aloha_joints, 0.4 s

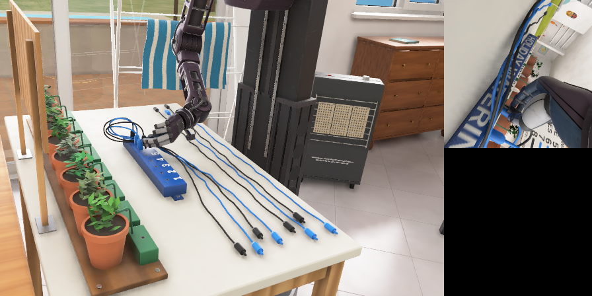R joints 2 19 -69 76 -87 -55 41, 380 -48 56, 84 -47 -28, 50 87 4, 8, tips 12 28 104, 19 48 104, 5 49 104, -8 36 47, -19 35 43. Torso joints 841. Base. Camera 1025 857 536, -66 -63 -40, -72 69 9
[0.042, 0.339, -1.200, 1.335, -1.511, -0.954, 0.715, 0.10, 0.012, 0.028, 0.104, 0.019, 0.048, 0.104, 0.005, 0.049, 0.104, -0.008, 0.036, 0.047, -0.019, 0.035, 0.043, 0.841, 0.000, 0.000, 0.000]

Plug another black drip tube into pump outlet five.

[0.036, 0.337, -1.200, 1.338, -1.513, -0.961, 0.710, 0.00, 0.017, 0.056, 0.091, 0.017, 0.035, 0.098, 0.005, 0.037, 0.098, -0.008, 0.037, 0.047, -0.019, 0.035, 0.042, 0.841, 0.000, 0.000, 0.000]
